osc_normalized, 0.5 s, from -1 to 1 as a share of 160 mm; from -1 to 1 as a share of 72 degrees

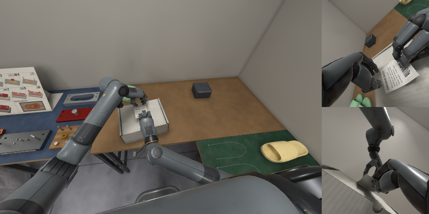R 500 5 958, 89 5 -46, 46 3 89, 0, tips 17 46 122, 24 56 124, 6 58 124, -13 51 119. L 596 14 965, 15 -1 -99, -28 96 -5, 23, tips 17 -27 123, 25 -66 124, 6 -67 124, -14 -67 121. Base. Head -12 50. Camera 125 -16 1476, 63 -13 -77, -21 -98 0

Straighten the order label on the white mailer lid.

[0.001, 0.005, -0.002, -0.001, 0.000, -0.031, 1.00, 0.000, 0.000, 0.000, 0.000, 0.000, 0.000, 0.000, 0.000, 0.000, 0.000, 0.000, 0.000, 0.010, -0.004, -0.072, 0.000, 0.000, 0.000, 0.52, 0.000, 0.000, 0.000, 0.000, 0.000, 0.000, 0.000, 0.000, 0.000, 0.000, 0.000, 0.000, 0.000, 0.000, 0.000, 0.000, 0.000]
